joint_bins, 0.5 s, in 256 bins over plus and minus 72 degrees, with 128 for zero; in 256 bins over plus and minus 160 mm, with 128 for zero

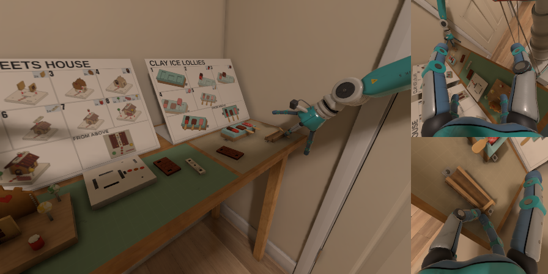R joints 16 88 -46 85 -74 20 -111, 465 -601 20, 63 9 -77, 15 -99 1, 0, tips 0 -6 122, 90 0 114, 0 7 122, -91 0 113. L joints 41 35 -10 113 -76 94 -128, 375 117 265, -19 -82 -54, -97 25 -4, 126, tips 0 73 123, 73 0 123, 0 -73 123, -73 0 123. Torso joints 440. Base. Camera 154 -49 265, 77 -48 -43, -53 -85 0

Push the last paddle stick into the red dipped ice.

138 134 122 136 115 136 148 0 128 129 127 122 128 132 128 126 127 132 128 130 128 128 128 128 128 128 128 255 128 128 128 128 128 128 128 128 128 128 128 128 128 128 128 128
